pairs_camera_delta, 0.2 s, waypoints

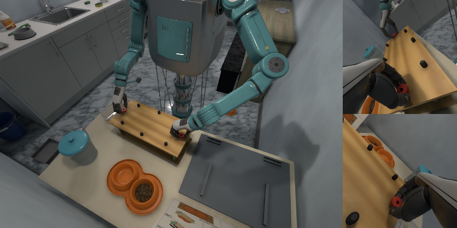R -267 -26 875, 4 65 76, -39 71 -59, 21, tips 16 28 125, 21 65 126, 5 63 125. L 47 100 754, 4 64 77, 97 15 -18, 21, tips 16 -27 124, 22 -62 126, 4 -63 125. Base. Camera 787, -3 -65 -76

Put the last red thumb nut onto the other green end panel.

R: position x=+0 y=+0 z=+3 rotation rx=+1.2 ry=+14.3 rz=+16.7 grip=-15 thumb thumb_x=+3 thumb_y=+19 thumb_z=-6 index index_x=-1 index_y=-15 index_z=-4 middle middle_x=+0 middle_y=-3 middle_z=-1 | L: position x=+1 y=+1 z=+1 rotation rx=+1.2 ry=+13.6 rz=+16.6 grip=-15 thumb thumb_x=+1 thumb_y=-18 thumb_z=-5 index index_x=-1 index_y=+12 index_z=-4 middle middle_x=+0 middle_y=+6 middle_z=-2
